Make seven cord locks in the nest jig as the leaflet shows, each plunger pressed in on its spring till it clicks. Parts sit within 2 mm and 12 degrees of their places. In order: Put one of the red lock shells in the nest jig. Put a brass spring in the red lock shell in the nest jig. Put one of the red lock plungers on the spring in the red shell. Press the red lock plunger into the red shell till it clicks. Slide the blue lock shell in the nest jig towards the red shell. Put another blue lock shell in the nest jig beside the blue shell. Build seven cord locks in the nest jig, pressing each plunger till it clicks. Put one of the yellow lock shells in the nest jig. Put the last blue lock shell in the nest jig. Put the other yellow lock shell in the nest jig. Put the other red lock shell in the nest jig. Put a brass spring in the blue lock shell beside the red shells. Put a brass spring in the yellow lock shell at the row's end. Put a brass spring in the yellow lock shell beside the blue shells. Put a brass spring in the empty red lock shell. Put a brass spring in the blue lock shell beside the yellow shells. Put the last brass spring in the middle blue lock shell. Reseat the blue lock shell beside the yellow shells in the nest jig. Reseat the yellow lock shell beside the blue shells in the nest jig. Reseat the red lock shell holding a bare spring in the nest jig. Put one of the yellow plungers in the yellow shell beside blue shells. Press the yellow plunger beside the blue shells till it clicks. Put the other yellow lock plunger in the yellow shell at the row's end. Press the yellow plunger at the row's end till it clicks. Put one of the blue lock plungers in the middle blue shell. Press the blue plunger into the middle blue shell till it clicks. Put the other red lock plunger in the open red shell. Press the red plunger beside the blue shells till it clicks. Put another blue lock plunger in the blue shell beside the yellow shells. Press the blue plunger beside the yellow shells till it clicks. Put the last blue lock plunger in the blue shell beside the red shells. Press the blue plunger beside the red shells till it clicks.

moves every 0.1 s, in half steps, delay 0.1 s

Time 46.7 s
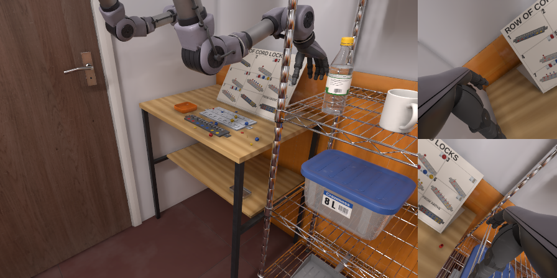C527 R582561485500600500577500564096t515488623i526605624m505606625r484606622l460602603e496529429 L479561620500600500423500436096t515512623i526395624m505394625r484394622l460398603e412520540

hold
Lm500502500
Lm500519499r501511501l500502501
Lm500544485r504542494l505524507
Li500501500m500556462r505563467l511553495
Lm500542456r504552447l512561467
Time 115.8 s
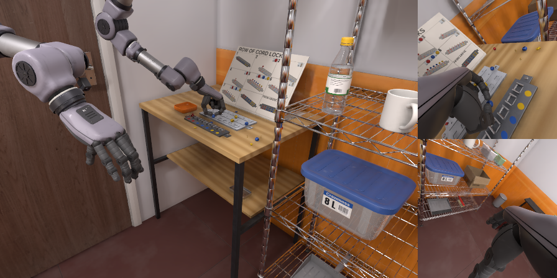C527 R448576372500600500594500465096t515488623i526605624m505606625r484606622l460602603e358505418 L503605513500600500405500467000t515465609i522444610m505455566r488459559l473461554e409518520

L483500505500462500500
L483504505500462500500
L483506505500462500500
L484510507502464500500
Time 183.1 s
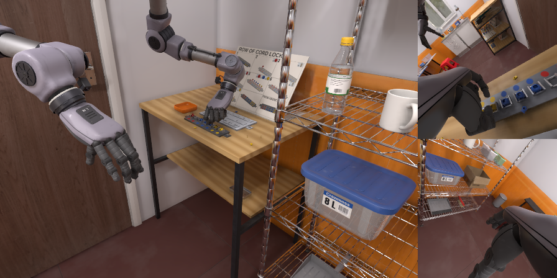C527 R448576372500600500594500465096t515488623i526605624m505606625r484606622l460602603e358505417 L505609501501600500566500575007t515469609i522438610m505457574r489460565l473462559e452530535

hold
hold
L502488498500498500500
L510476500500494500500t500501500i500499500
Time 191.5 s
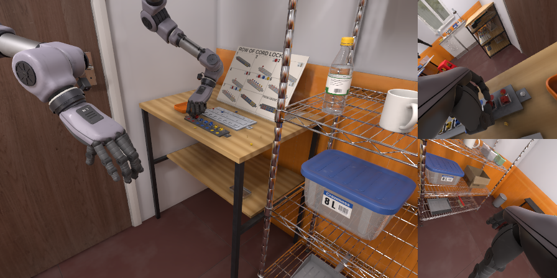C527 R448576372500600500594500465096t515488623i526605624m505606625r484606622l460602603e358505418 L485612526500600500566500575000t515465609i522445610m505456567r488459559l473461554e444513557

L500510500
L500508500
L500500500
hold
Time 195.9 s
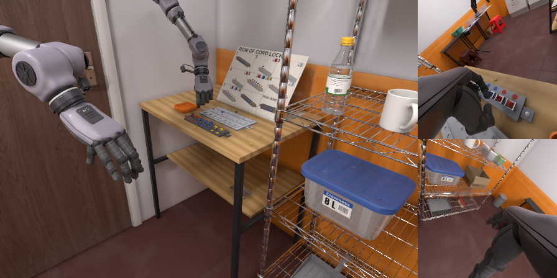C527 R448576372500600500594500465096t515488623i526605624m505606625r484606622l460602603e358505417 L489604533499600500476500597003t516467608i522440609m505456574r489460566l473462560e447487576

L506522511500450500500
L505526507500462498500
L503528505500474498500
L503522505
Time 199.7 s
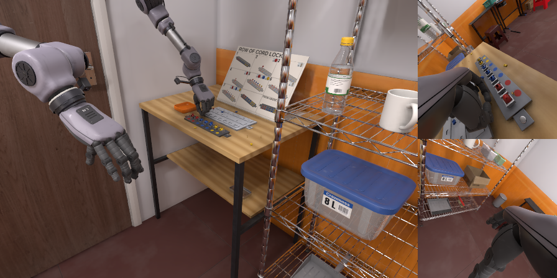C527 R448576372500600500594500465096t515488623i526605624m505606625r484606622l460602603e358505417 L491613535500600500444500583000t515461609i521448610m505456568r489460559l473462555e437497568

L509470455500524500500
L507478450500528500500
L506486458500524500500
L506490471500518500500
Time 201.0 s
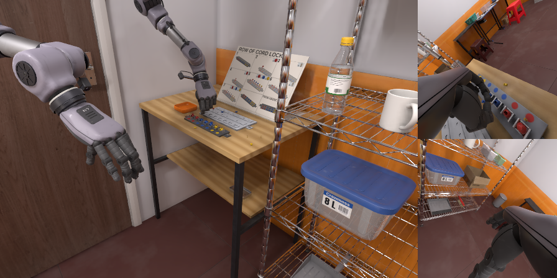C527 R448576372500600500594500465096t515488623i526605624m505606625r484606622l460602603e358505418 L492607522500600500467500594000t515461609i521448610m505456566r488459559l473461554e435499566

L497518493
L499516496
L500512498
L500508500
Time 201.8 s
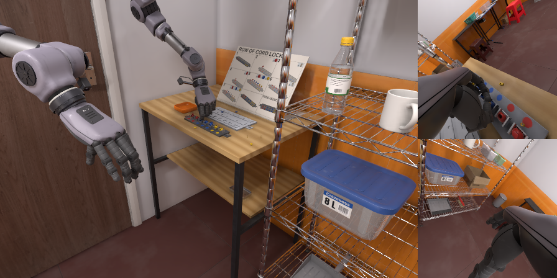C527 R448576372500600500594500465096t515488623i526605624m505606625r484606622l460602603e358505418 L491612520500600500467500594000t515461609i521448610m505456566r488459559l473461554e433505561

Lt501498499i500502499
Lt500499500i500501500
Lt500501500i500499500
hold
Lt500502500i500498500
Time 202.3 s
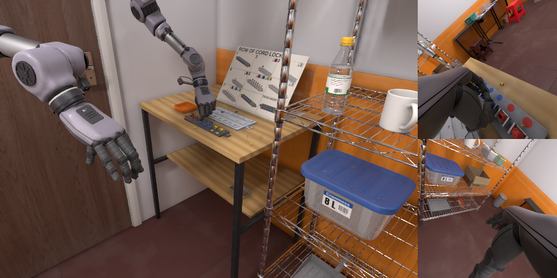C527 R448576372500600500594500465096t515488623i526605624m505606625r484606622l460602603e358505417 L491612520500600500467500594000t515462609i521448610m505456566r488459559l473461554e433505561

Lt500504500i500495500m500500503r500501503l500501502
Lt500506500i500493500m500501505r500501505l500501504
Lt500504500m500500506r500501505l500501504
Lm500500505r500500504l500500503
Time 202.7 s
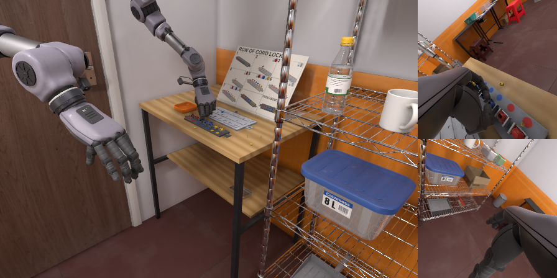C527 R448576372500600500594500465096t515488623i526605624m505606625r484606622l460602603e358505417 L491612520500600500467500594003t515467609i522441610m505457571r489460563l473463557e433505561

Ll500500502
Lm500500502r500500502
L500496500
L500490500
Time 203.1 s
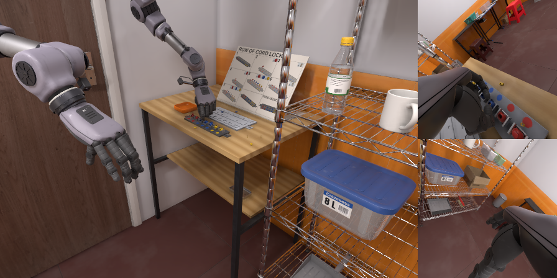C527 R448576372500600500594500465096t515488623i526605624m505606625r484606622l460602603e358505417 L491612520500600500467500594004t515467609i522440610m505456574r489460566l473463559e433505561

L500484500
L500482500
L500486500
L500492500
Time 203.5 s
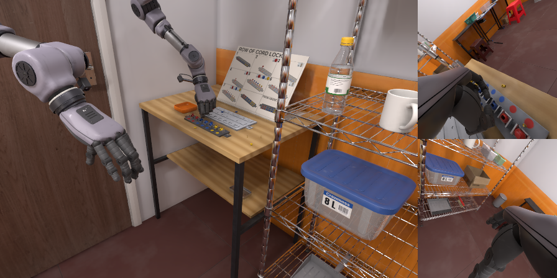C527 R448576372500600500594500465096t515488623i526605624m505606625r484606622l460602603e358505417 L491609520500600500467500594004t515467609i522440610m505456574r489460566l473463559e433502563

L500496500
hold
hold
hold
L502488498500498500500
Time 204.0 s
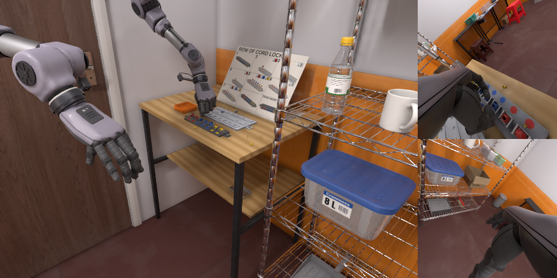C527 R448576372500600500594500465096t515488623i526605624m505606625r484606622l460602603e358505417 L492608520500600500467500594004t515467609i522440610m505456574r489460566l473463559e434501564

L509476494500496500500
L528474479500490500500
L550480461500484500500
L572486442500476500500
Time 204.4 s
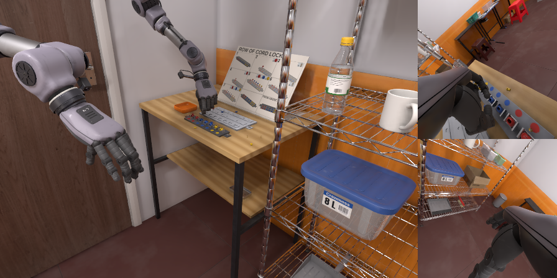C527 R448576372500600500594500465096t515488623i526605624m505606625r484606622l460602603e358505417 L494605519500600500463500593004t515467609i522440610m505456574r489460566l473463559e434500565

L586492433500472500500
L591498430500470500500
L593502428500470500500
L588506431500470500500
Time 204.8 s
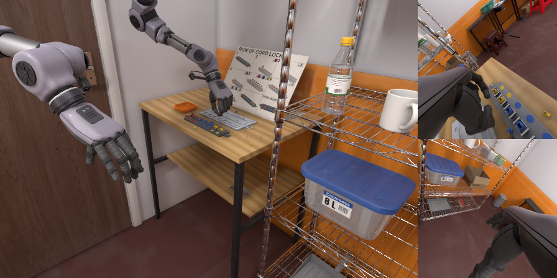C527 R448576372500600500594500465096t515488623i526605624m505606625r484606622l460602603e358505418 L510603506500600500447500585004t515467609i522440610m505456574r489460566l473463559e433515551

L586510433500470498500
L583516436500472498500
L572522444500476498500
L550528463502484500500
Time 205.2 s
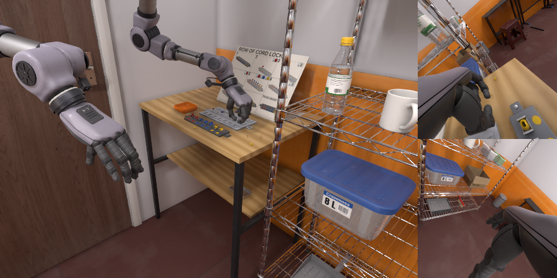C527 R448575371500600500594500465096t515488623i526605624m505606625r484606622l460602603e358505418 L530606490500600499428500570004t515467609i522440610m505456574r489460566l473463559e441533524

L529528475502490500500
L514520488
L505510497500498498500
hold
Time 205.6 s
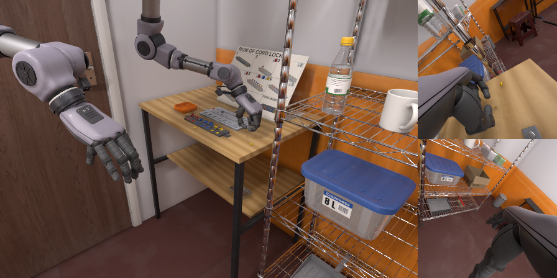C527 R448575371500600500594500465096t515488623i526605624m505606625r484606622l460602603e358505418 L536610485499600500424499565004t515467609i522440610m505456574r489460566l473463559e445535517

hold
hold
L500508500
L500518500
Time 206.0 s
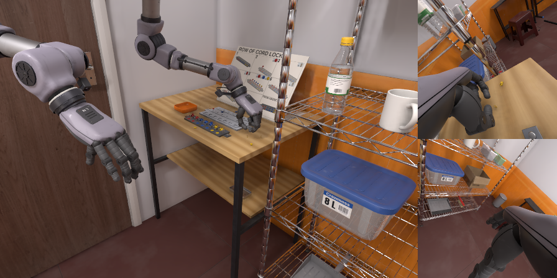C527 R448576372500600500594500465096t515488623i526605624m505606625r484606622l460602603e358505418 L536611485500600500424500565004t515467609i522440610m505456574r489460566l473463559e445535517

L500522500
L500520500
L500516500
L500512500
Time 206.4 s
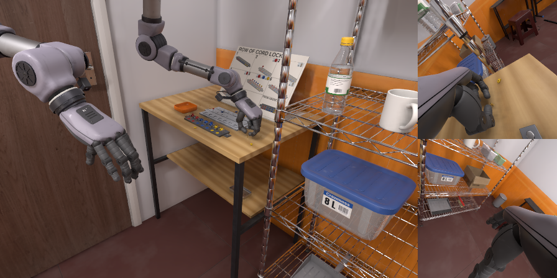C527 R448576372500600500594500465096t515488623i526605624m505606625r484606622l460602603e358505418 L536615486500600500424500565004t515467609i522440610m505456574r489460566l473463559e446536516

L500508500
L500506500
hold
hold
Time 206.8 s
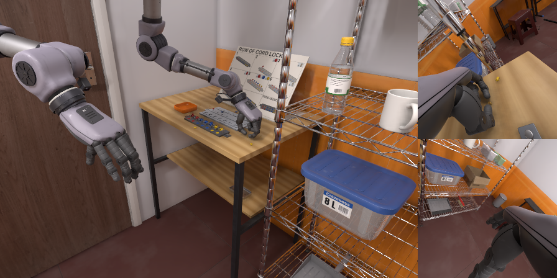C527 R448576372500600500594500465096t515488623i526605624m505606625r484606622l460602603e358505418 L536617486500600500424500565004t515467609i522440610m505456574r489460566l473463559e447536516

Lt501498500i500502500
Lt500495500i499506500
hold
Lt500496499i500506499
Lt500496499i499505499
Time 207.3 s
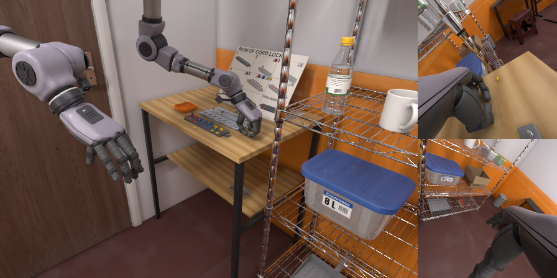C527 R448576372500600500594500465096t515488623i526605624m505606625r484606622l460602603e358505418 L536617486500600500424500565000t515463609i522446610m505456574r489460566l473463559e447536516

hold
Lt500497500
Lt501499499i500502499r500500499
Lt501498498i500503498m500500497r500500497l500500498
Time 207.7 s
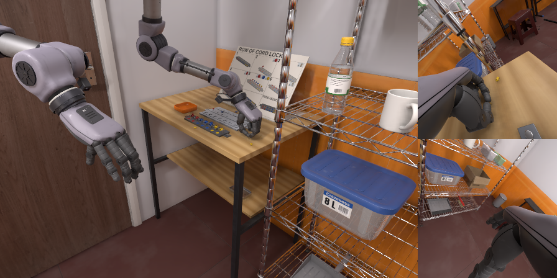C527 R448576372500600500594500465096t515488623i526605624m505606625r484606622l460602603e358505417 L536617486500600500424500565000t515461609i521448610m505456574r489460566l473463559e447536516

hold
Lt501496498i500504498m500500497r500500497l500500497
Lm500500497r500500497
L500490500m500500497l500500498
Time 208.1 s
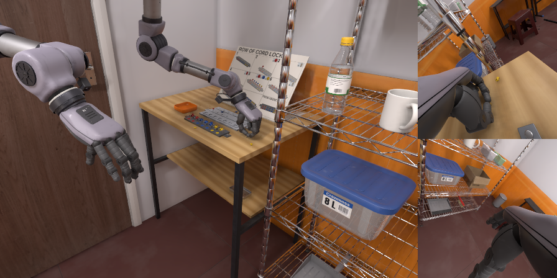C527 R448576372500600500594500465096t515488623i526605624m505606625r484606622l460602603e358505417 L536617486500600500424500565000t515462608i521449610m505456571r489460563l473462557e447536516

L496476501m500500497r500499497l500499498
L482466507
L464462516
L442468528m500500498l500499499
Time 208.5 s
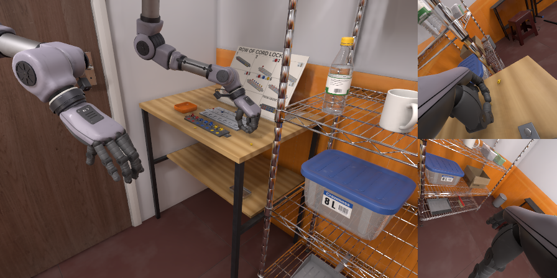C527 R448575371500600500594500465096t515488623i526605624m505606625r484606622l460602603e358505417 L534611486500600500424500565000t515462608i521449610m505456568r488459559l473462555e444535517

L426478535
L422486534
L427490531
L445496524
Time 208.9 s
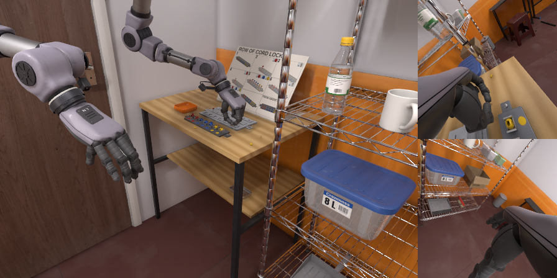C527 R448576372500600500594500465096t515488623i526605624m505606625r484606622l460602603e358505417 L519607493500600500424500565000t515462608i521449610m505456566r488459559l473461554e431529526

L460500519
L478500510
L489500504
hold
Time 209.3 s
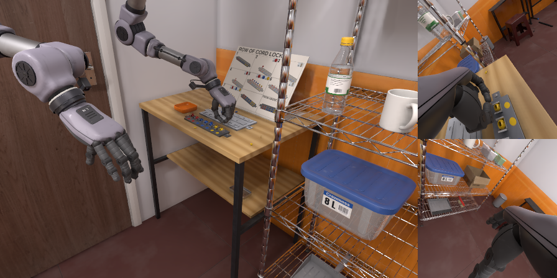C527 R448576372500600500594500465096t515488623i526605624m505606625r484606622l460602603e358505417 L512606496500600500424500565000t515462608i521449610m505456566r488459559l473461554e424524530

L500500500
hold
hold
L500506500
L500510498
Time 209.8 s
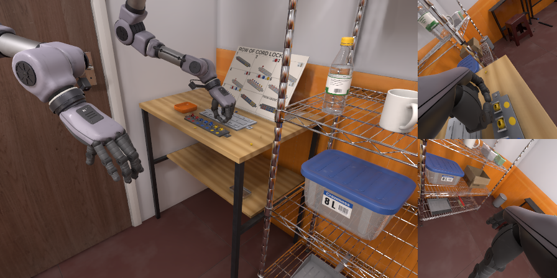C527 R448576372500600500594500465096t515488623i526605624m505606625r484606622l460602603e358505417 L512606496500600500424500565000t515462608i521449610m505456566r488459559l473461554e424523531

L500514498
L500516498
L500518500
L500516500
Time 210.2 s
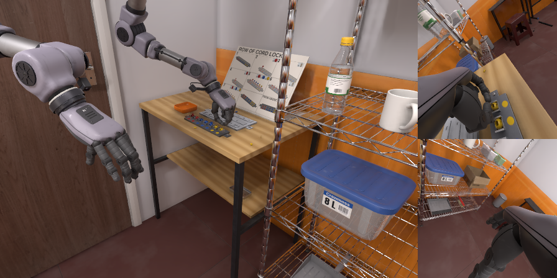C527 R448576372500600500594500465096t515488623i526605624m505606625r484606622l460602603e358505418 L512609496500600500424500565000t515462608i521449610m505456566r488459559l473461554e425524529

L500512500
L500510500
hold
L500504498
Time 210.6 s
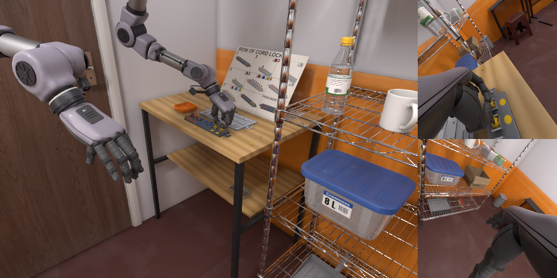C527 R448576372500600500594500465096t515488623i526605624m505606625r484606622l460602603e358505418 L512612496500600500424500565000t515462608i521449610m505456566r488459559l473461554e425525528

hold
hold
hold
L500500502500498500500
L500500502500496500500
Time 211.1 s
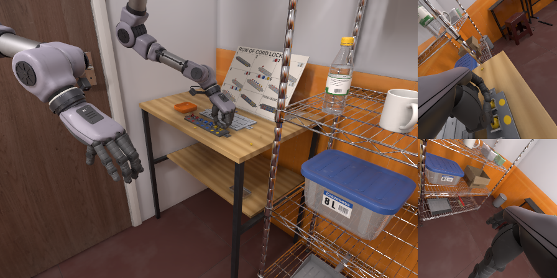C527 R448576372500600500594500465096t515488623i526605624m505606625r484606622l460602603e358505418 L512612496500600500424500565000t515462608i521449610m505456566r488459559l473461554e426525528

L500500500500496500500
hold
L500500500
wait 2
L500500500500504500500
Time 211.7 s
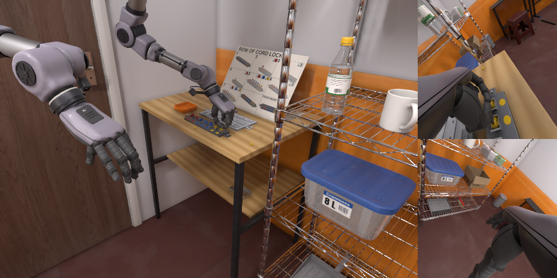C527 R448576372500600500594500465096t515488623i526605624m505606625r484606622l460602603e358505417 L512612496500600500422500563000t515462608i521449610m505456566r488459559l473461554e425525528

L500498500500508500500
L500498500500508500500
hold
hold
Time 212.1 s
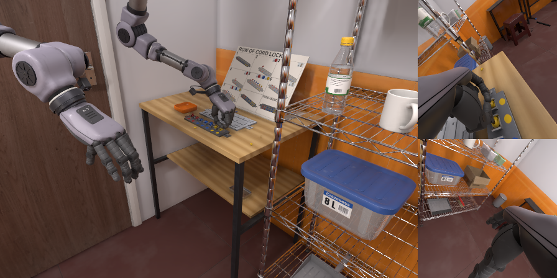C527 R448576372500600500594500465096t515488623i526605624m505606625r484606622l460602603e358505417 L512612496500600500425500566000t515462608i521449610m505456566r488459559l473461554e426525529

hold
Lt501497499
Lt500499499i500501499
Lt500501500i500499500
hold
